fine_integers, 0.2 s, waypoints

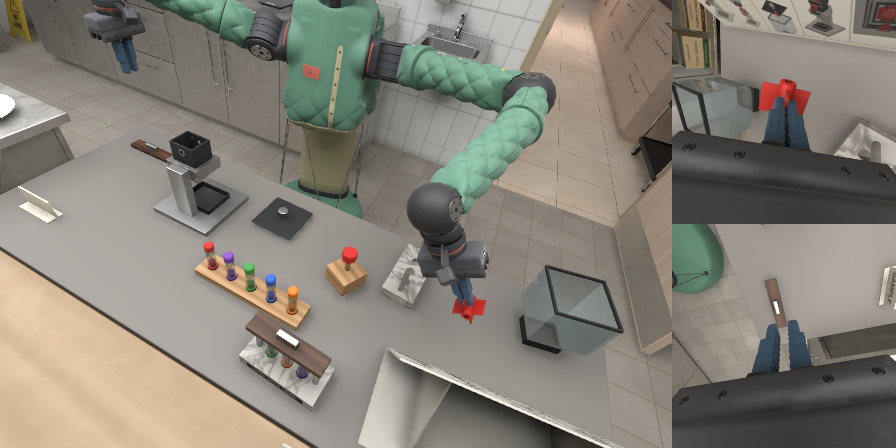R 617 -403 302, 0 0 -100, 97 -25 0, 12. L 966 478 157, 15 56 -82, -21 -79 -58, 2. Base. Camera 1384 248 687, -71 -7 -70, -21 97 12
61748,-40304,30155,-24861,-19182,37,1175,96631,47827,15676,-25063,3321,-1095,187,0,0,0

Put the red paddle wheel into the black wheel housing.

61776,-40354,30119,-24856,-19179,30,1175,95382,42384,18386,-25674,3299,-936,0,-2,-7,1
